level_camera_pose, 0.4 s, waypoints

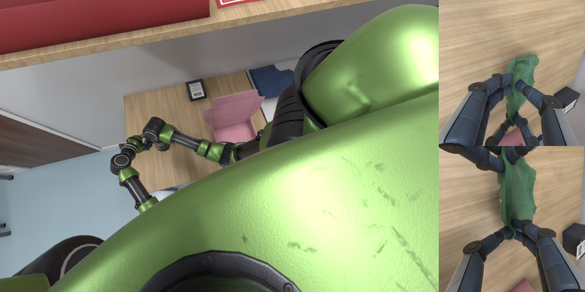R -294 780 294, -16 88 45, -7 -46 88, 0, tips 0 -7 144, 12 6 148, -12 7 148. L -399 780 282, 7 89 45, 2 -45 89, 0, tips 0 13 146, 12 -6 147, -12 -4 148. Base. Camera 1670, 0 95 31, 100 0 0
R426695324484588545493454588000t500500500i500500500m500500500 L400695320507589545502455589000t500500500i500500500m500500500 B500500500

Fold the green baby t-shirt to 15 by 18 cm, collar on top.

R427689320488589545504455589000t500524486i500478488m500478488 L400689321510592539513460591000t500471484i500522489m500522487
